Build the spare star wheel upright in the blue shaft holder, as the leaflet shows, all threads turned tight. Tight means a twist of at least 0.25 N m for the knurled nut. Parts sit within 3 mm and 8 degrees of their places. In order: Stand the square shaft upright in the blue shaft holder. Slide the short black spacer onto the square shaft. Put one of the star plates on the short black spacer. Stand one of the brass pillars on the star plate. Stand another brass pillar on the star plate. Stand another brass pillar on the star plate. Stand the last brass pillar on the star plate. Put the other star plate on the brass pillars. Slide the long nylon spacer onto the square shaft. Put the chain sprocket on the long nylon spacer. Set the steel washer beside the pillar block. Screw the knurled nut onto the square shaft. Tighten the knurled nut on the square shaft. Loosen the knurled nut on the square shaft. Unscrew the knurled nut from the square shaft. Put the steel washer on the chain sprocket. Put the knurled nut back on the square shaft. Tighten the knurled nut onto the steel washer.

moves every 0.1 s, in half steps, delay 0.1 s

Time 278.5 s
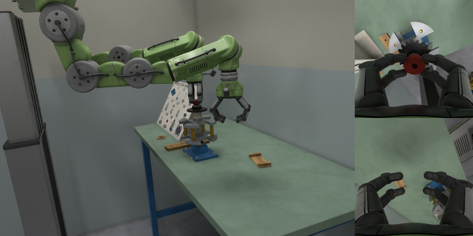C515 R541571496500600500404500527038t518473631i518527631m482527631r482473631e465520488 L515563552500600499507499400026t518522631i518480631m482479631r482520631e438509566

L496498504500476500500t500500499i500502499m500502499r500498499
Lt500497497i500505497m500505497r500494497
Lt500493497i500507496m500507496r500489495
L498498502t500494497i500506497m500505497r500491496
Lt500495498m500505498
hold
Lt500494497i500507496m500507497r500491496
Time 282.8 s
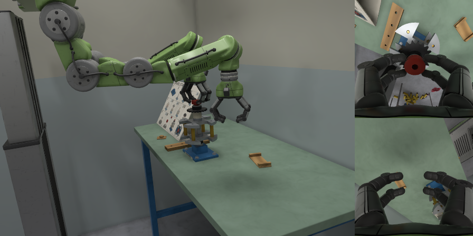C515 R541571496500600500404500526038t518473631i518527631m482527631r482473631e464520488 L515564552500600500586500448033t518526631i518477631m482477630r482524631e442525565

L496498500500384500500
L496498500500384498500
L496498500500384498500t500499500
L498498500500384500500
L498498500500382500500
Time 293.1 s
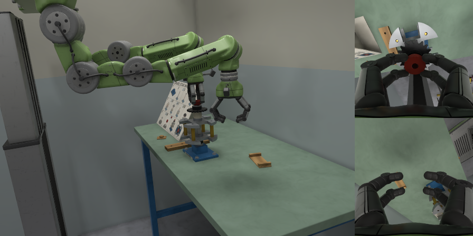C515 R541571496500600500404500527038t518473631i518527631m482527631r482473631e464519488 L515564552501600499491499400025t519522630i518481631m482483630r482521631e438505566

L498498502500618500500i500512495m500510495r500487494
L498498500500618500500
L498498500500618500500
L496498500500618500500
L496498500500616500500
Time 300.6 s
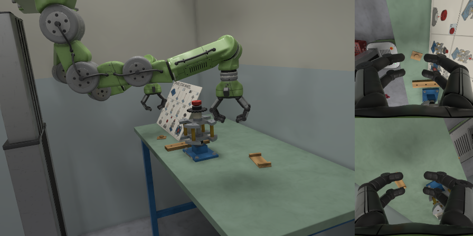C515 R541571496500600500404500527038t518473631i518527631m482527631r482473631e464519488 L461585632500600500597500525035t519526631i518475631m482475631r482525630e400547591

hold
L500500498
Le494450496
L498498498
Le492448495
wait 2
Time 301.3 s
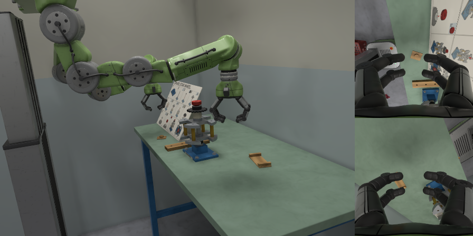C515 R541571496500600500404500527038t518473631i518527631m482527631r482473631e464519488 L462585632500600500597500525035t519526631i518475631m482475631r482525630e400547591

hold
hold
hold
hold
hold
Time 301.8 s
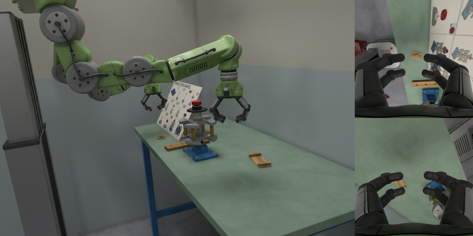C515 R541571496500600500404500527038t518473631i518527631m482527631r482473631e464519488 L462585632500600500597500525035t519526631i518475631m482475631r482525630e400547591

done
